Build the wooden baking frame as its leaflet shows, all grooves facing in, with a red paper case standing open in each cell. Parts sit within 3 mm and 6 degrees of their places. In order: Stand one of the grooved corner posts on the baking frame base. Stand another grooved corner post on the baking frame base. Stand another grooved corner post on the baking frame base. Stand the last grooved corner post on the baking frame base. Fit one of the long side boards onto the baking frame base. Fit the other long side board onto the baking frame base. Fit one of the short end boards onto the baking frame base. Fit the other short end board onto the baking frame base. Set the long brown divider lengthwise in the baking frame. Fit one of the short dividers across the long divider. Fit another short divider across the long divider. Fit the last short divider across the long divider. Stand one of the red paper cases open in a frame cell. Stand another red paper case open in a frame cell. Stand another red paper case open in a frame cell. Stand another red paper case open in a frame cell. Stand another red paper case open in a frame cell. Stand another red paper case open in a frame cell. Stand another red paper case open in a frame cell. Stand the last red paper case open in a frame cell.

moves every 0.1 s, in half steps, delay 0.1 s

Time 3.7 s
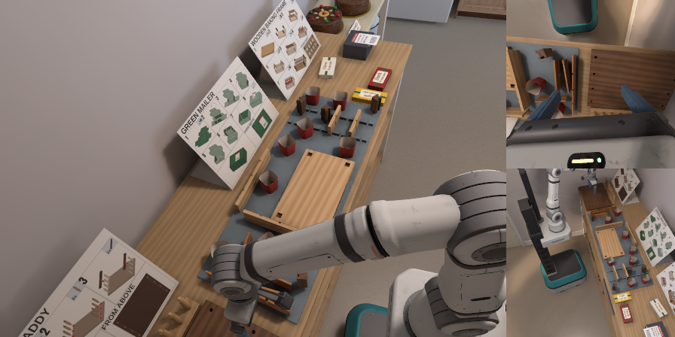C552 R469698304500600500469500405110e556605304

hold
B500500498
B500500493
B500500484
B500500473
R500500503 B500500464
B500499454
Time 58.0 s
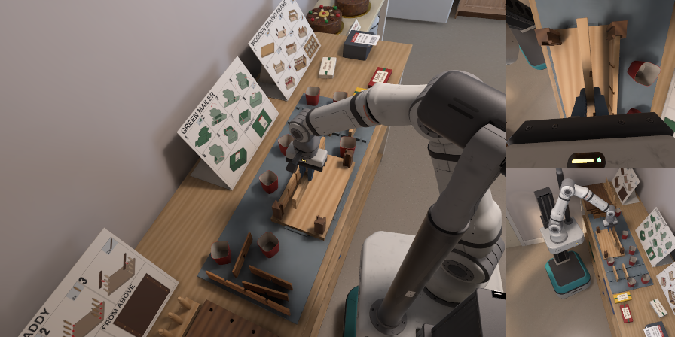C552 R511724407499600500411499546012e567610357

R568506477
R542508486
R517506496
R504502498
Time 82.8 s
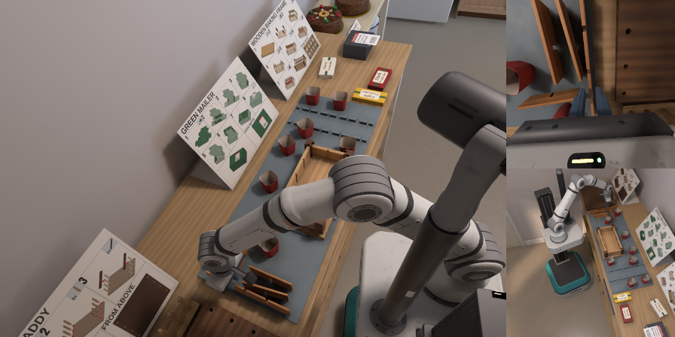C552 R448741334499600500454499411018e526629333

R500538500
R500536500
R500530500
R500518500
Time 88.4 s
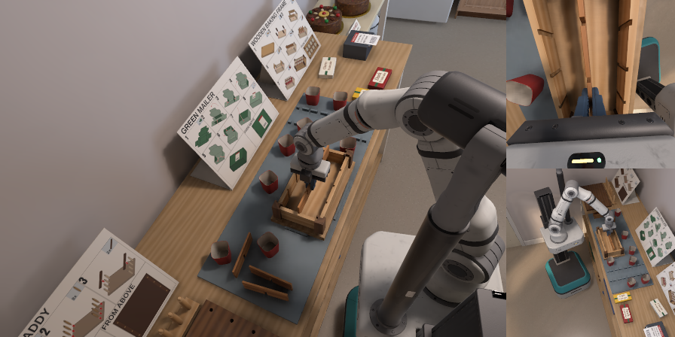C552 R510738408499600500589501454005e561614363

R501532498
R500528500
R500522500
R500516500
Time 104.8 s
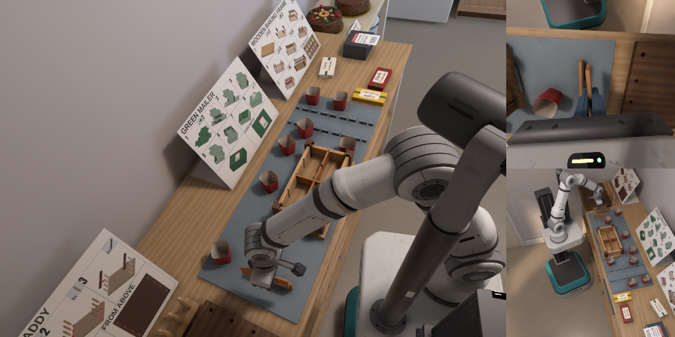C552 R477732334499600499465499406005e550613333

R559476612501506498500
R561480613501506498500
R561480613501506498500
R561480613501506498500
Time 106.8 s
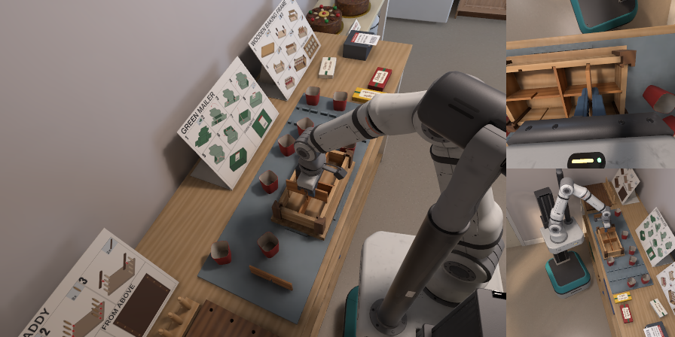C552 R511732398500600500454500411005e565610356

R500510500
R500510500
hold
hold
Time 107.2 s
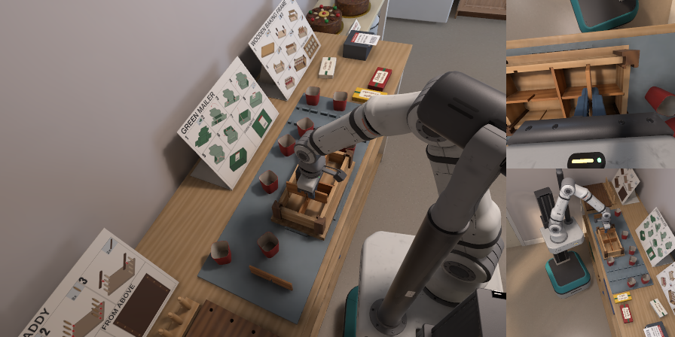C552 R511734398500600500454500411005e564611357

R500500500
hold
R500502500
R500514500
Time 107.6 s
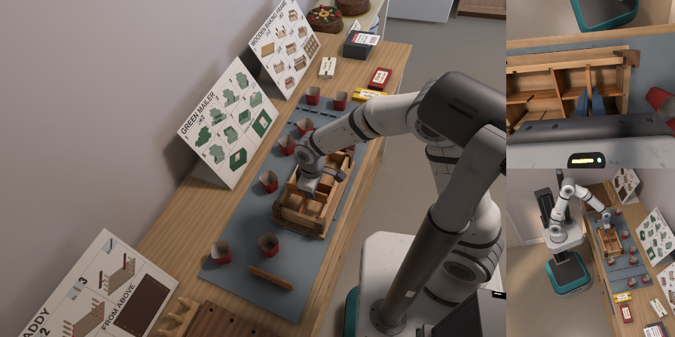C552 R511735398500600500454500411005e564611357

R500526500
R500534500
R501536498
R501532498
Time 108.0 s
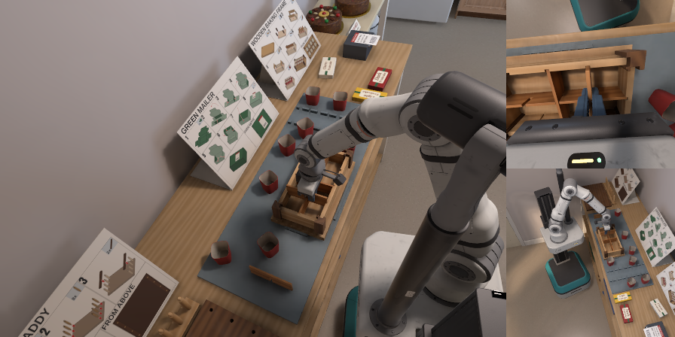C552 R511740398500600500454500411005e561612359

R500528500
R500522500
R500516500
hold
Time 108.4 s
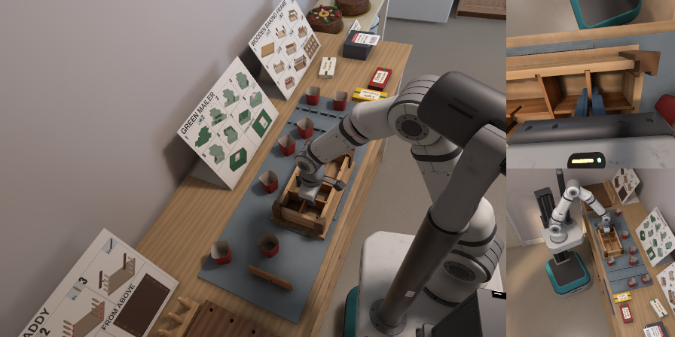C552 R511746398500600500454500411005e557615362

hold
R500500500
hold
hold
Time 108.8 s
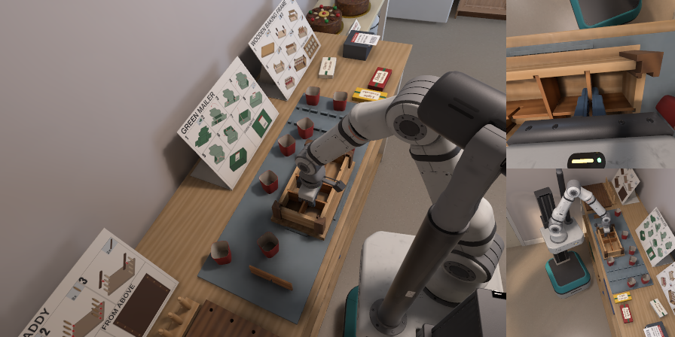C552 R511747398500600500454500411005e557615362

hold
R500500500500500500510
hold
hold
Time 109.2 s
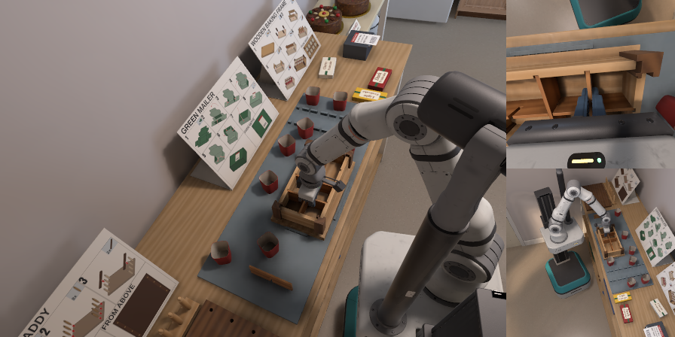C552 R511747398500600500454500411006e557615362

hold
R500498500
R500484500
R500464500
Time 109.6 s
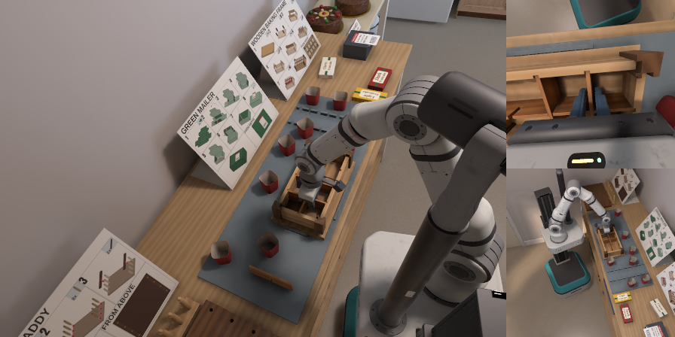C552 R511747398500600500454500411015e557615362

R500444500
R500430500
R493440486
R485460468500500500504
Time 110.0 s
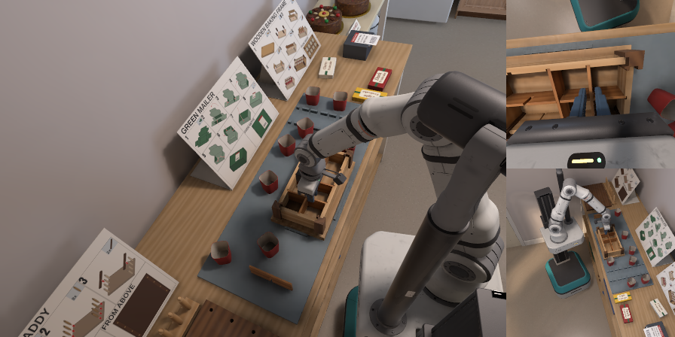C552 R511735398500600500454500411015e563611357

R468482443
R454498418
R448510402
R445516399
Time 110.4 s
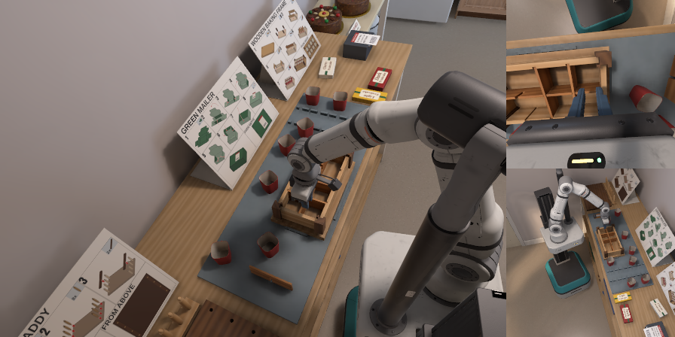C552 R505730386500600500454500411019e564609351

R443518398
R443518398
R444518396
R444520396
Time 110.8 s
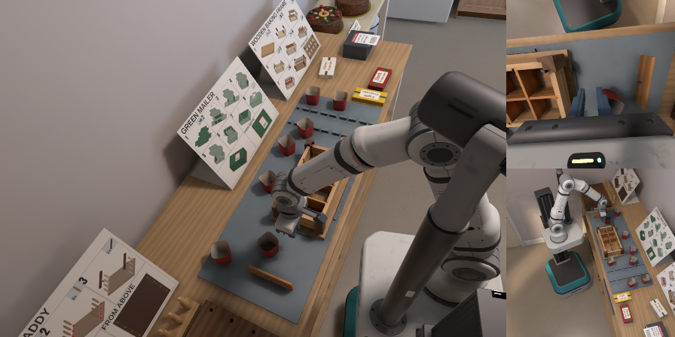C552 R493734364500600500454500411019e557610344

R446518403
R451516410
R463516433
R477516459
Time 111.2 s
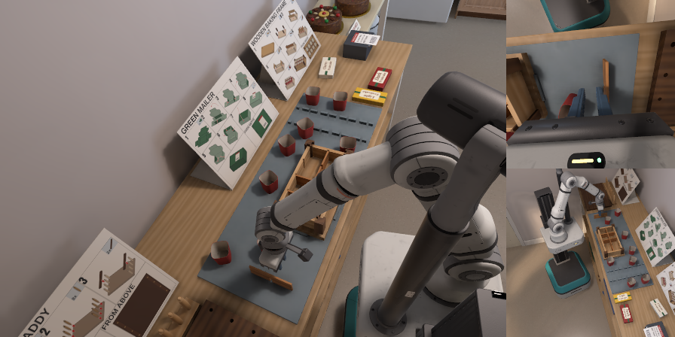C552 R482738343500600500454500411019e548614337

R490512484
R497504495
hold
hold
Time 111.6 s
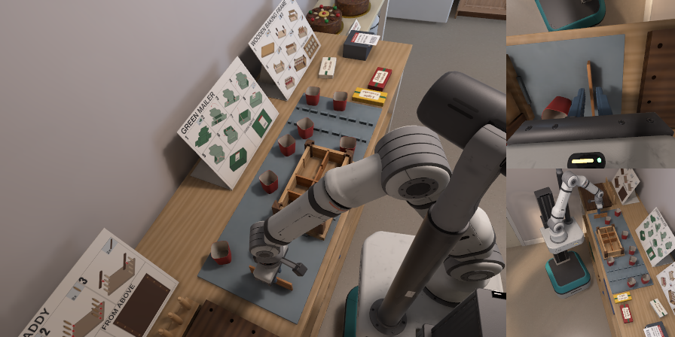C552 R479740337500600500454500411019e545615335

R499516502
R499530502
R500538500
R500538500
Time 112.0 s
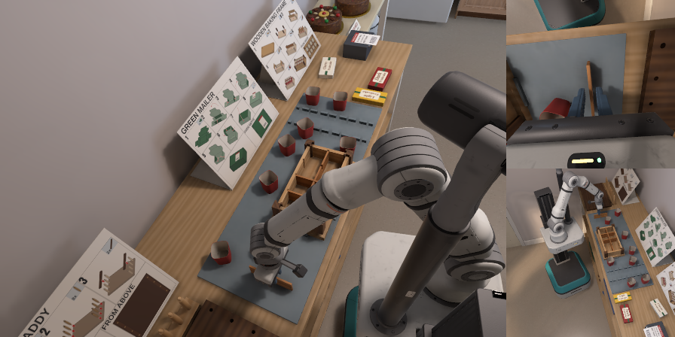C552 R479743337500600500454500411019e543617335

R502536501
R500530500
R500518500
hold
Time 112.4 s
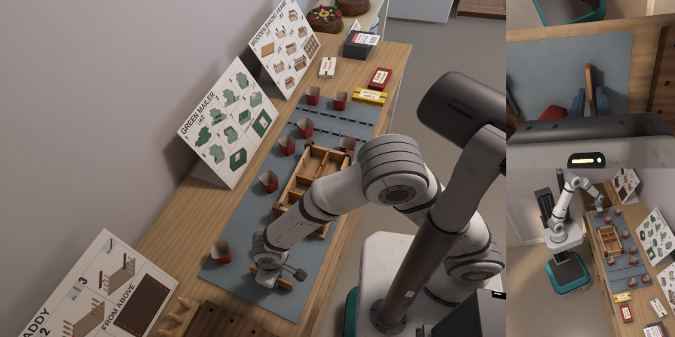C552 R479751337500600500454500411019e538620335

hold
R500500500500500500481
hold
hold
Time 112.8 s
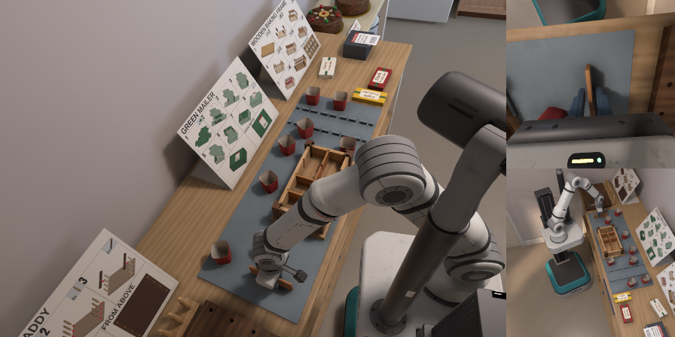C552 R479752337500600500454500411019e537620335

hold
hold
hold
hold
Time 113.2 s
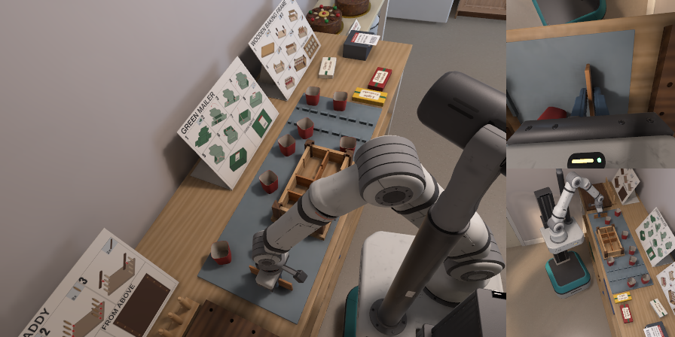C552 R479752337500600500454500411008e537620335

hold
hold
hold
R500474500
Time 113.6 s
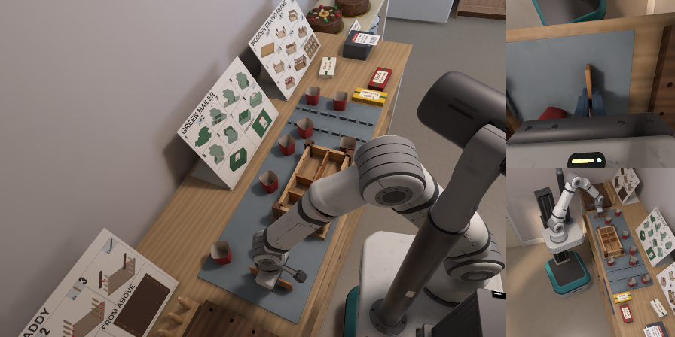C552 R479752337500600500454500411005e537620335

R500446500
R503422500
R503410500
R502410501
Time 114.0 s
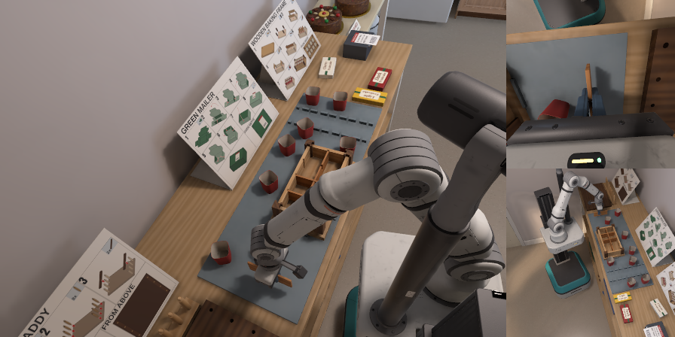C552 R479742337500600500454500411005e544616335

R503422508500500500500
R515444532
R530464557
R547480586
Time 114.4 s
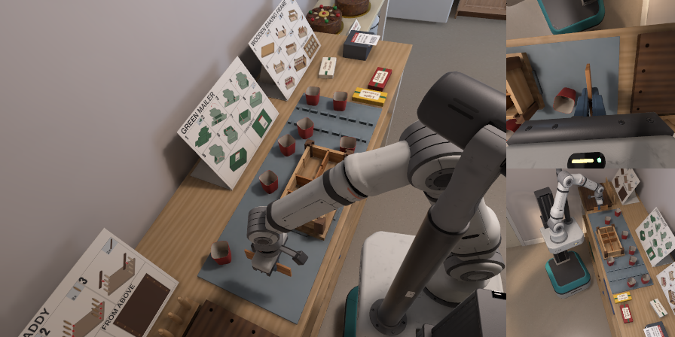C552 R480725340499600500454499411005e555611335

R557494605
R561500613
R561502616
R562504615
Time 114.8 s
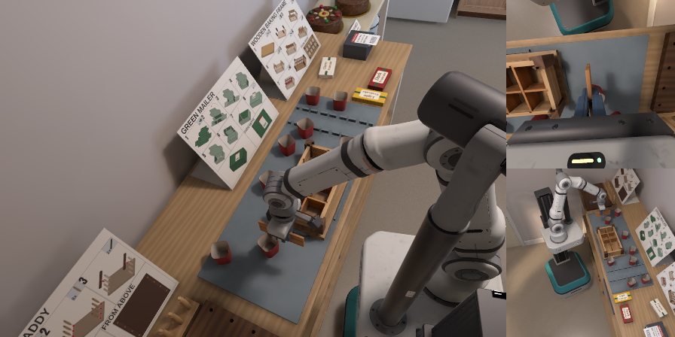C552 R491723361499600499454499411005e564608341

R559504615
R559504615
R562502615
R562502615
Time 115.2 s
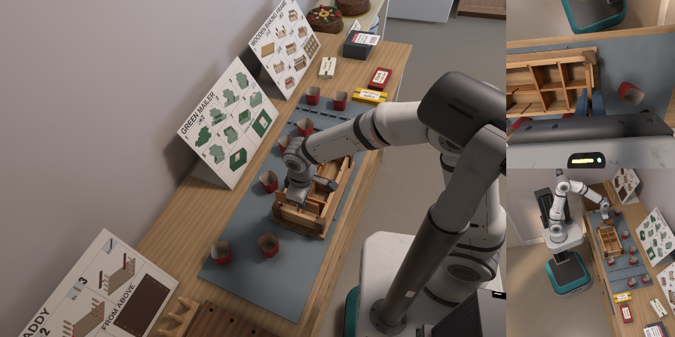C552 R504723386499600499454499411005e568608349

R561504616
R561504616
R561504613
R552508598
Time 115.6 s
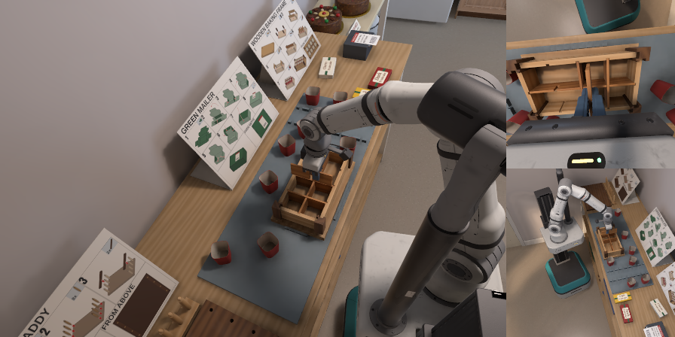C552 R517724411499600499454499411005e570609358

R541516578
R523526547
R510532519
R500522506
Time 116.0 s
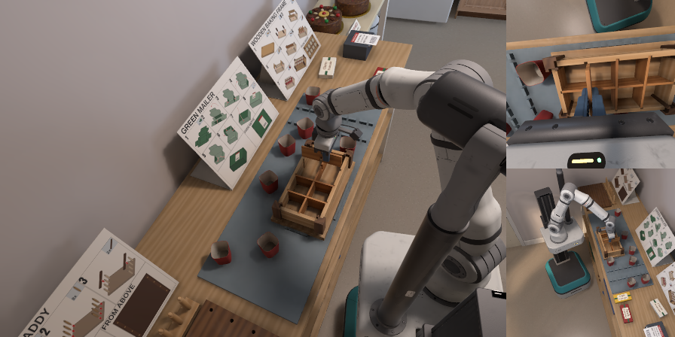C552 R526727428499600499454499411005e570612367

hold
hold
hold
R500508500
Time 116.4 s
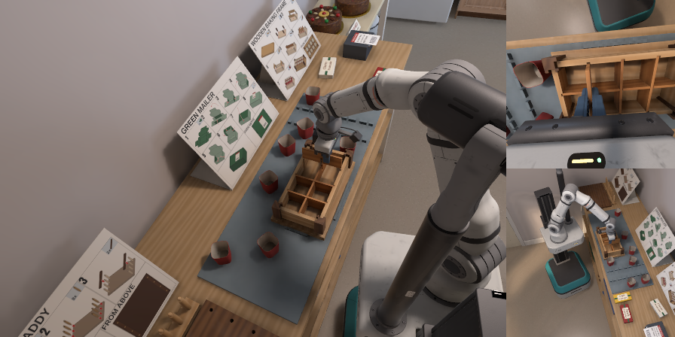C552 R526730429500600500454500411005e569613369

R501518498
R500518500
R500512500
R500510500
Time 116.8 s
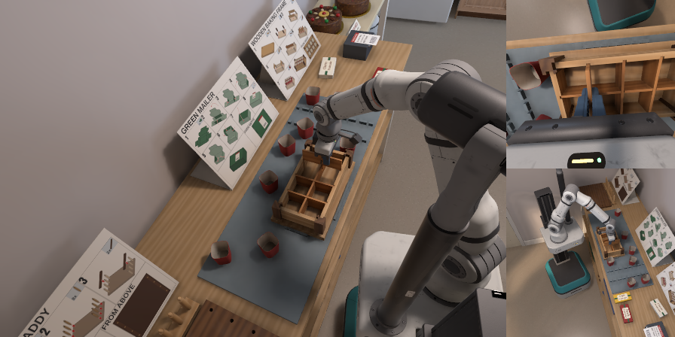C552 R526733429500600500454500411005e568614370

R500510500
R500506500
hold
hold
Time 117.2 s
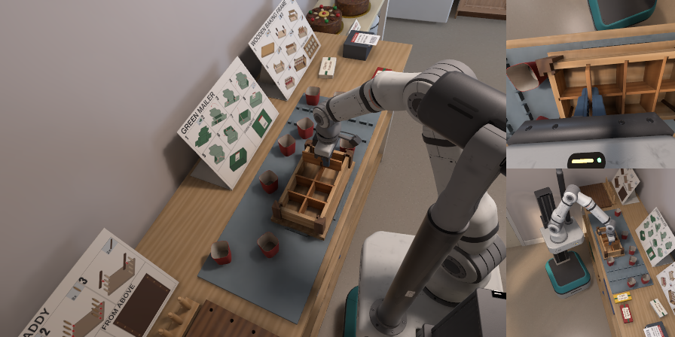C552 R526735429500600500454500411005e567615371

hold
R500514500
R500528500
R500536500
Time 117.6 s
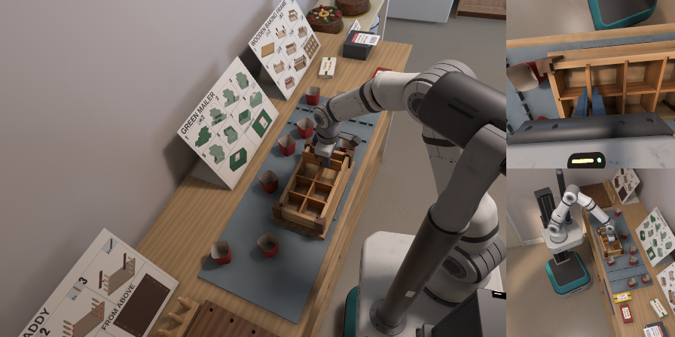C552 R526736429500600500454500411005e567615372

R500534500
R500532497
R498528499
R500524500
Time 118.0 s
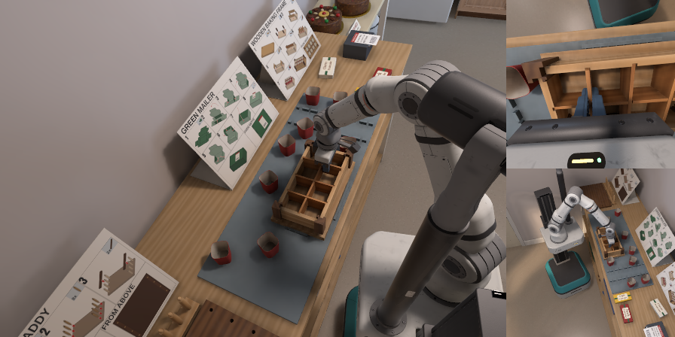C552 R526743428500600500454500411005e564618376

R500516500
hold
R500502500
hold
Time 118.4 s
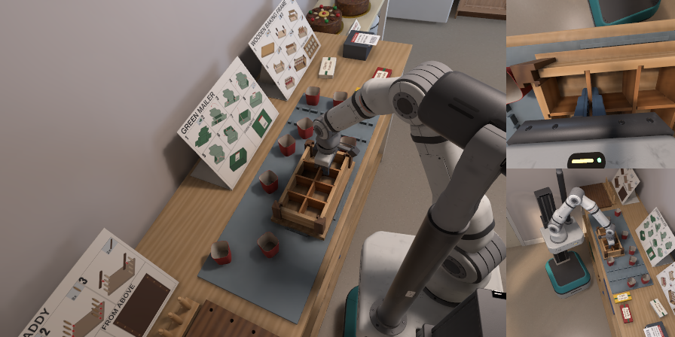C552 R526747428500600500454500411005e563619377

hold
R500500500
hold
hold
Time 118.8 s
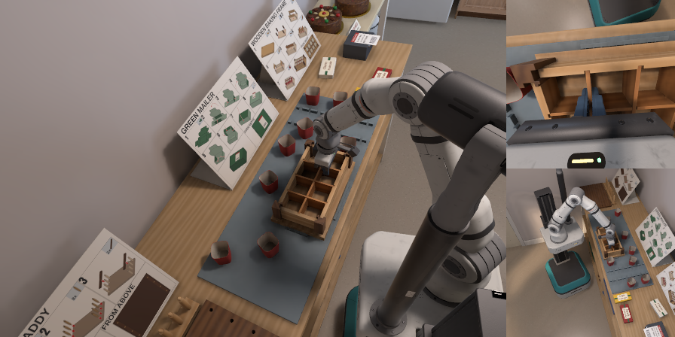C552 R526747428500600500454500411005e563619377

hold
R500500500500500500510
hold
hold
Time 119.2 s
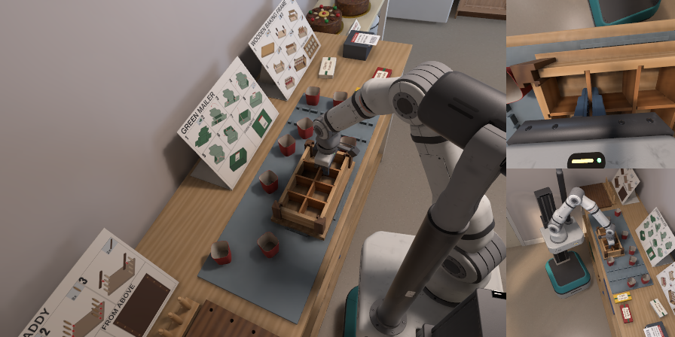C552 R526747428500600500454500411005e563619377

hold
hold
hold
R500492500
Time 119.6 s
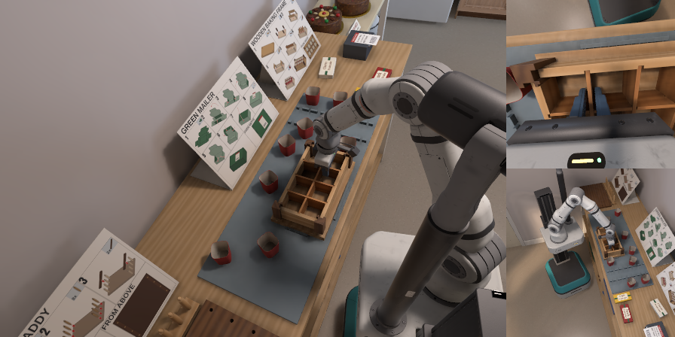C552 R526747428500600500454500411015e563619377

R500472500
R501448498
R501430498
R495428506500502500500
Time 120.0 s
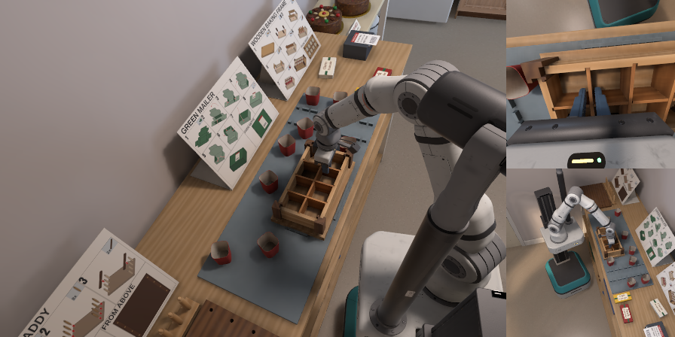C552 R526741428500600500454500411015e565617374

R483444520500508500500
R466464539500516500540
R444480565500526500540
R427492585500536500540
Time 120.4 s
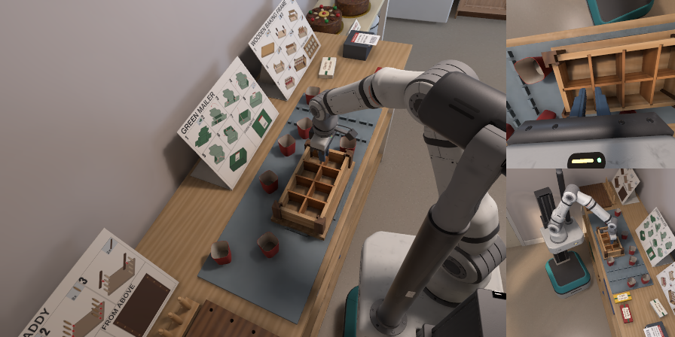C552 R523729433499600500448500414016e567615371

R420500592500540500540
R420504592500538500534
R421508591502538501500
R431514580502534501500
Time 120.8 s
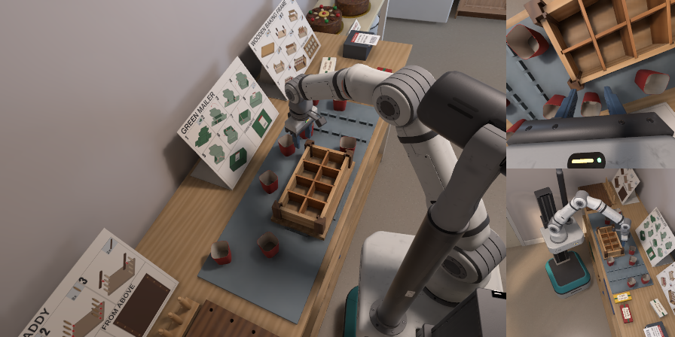C552 R506728452500600500427500432053e556627385

R450524557502524501500
R471534533502514501500
R487542515
R496538505
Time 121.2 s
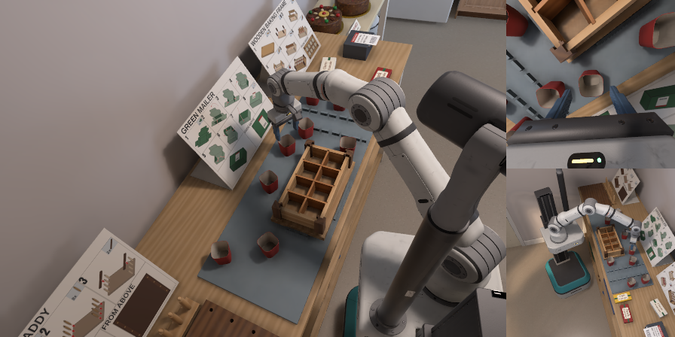C552 R495733465500600500415500447069e547640395

R500520500
R501506498
R501500498
hold
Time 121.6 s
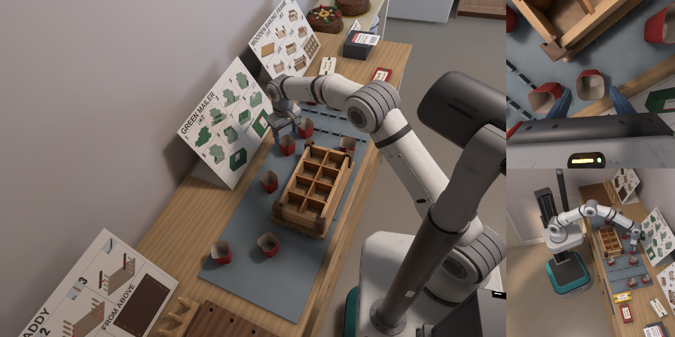C552 R494738465499600500415500448069e546643397

hold
R500510500
R500520500
R500524500
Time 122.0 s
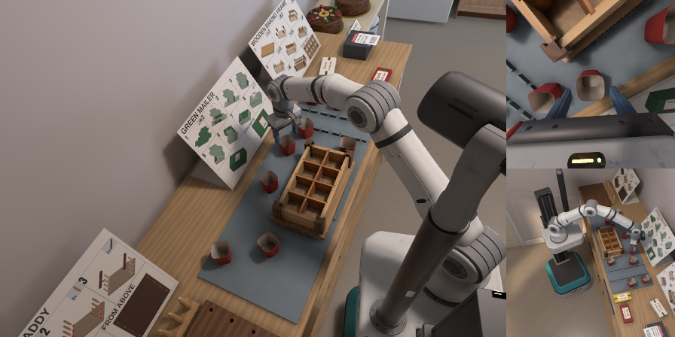C552 R494739465499600501415500448069e546643397

R500520500
R500512500
hold
hold
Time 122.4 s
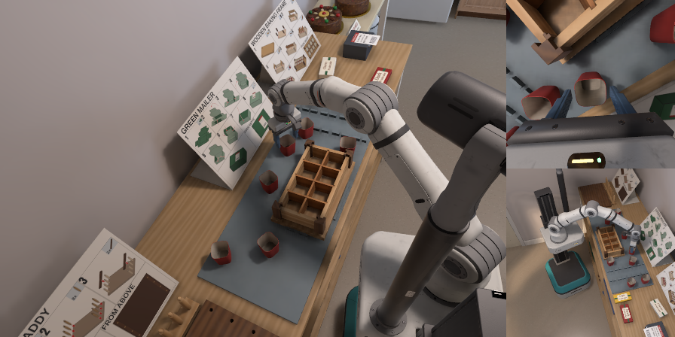C552 R494743465499600500415500448069e546644398

R500498500500502500483
hold
hold
hold
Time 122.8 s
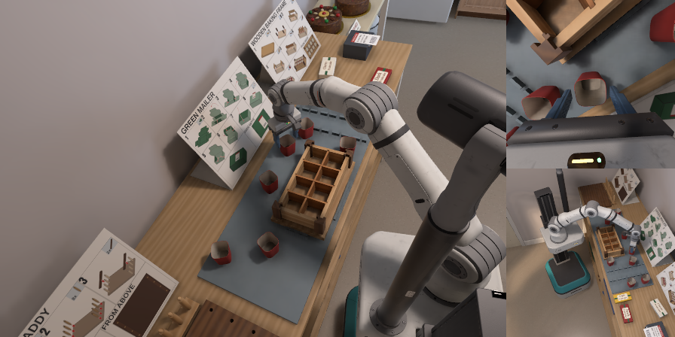C552 R494743465499600500414500448068e546645398

hold
hold
hold
hold
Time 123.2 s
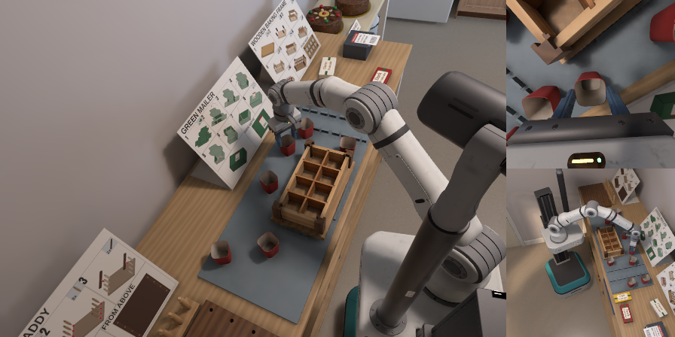C552 R494743465499600500414500448055e546645398

R500478500
R500450500
R500424500
R501414498
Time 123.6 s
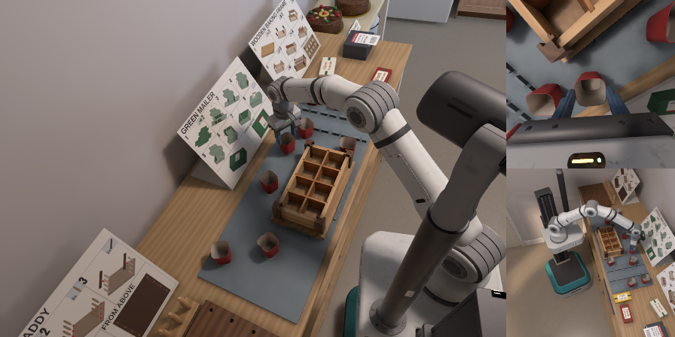C552 R494738465499600501414500448055e547643397

R501422496
R505438488500508500500
R514458465498528499500
R525474437497548500500
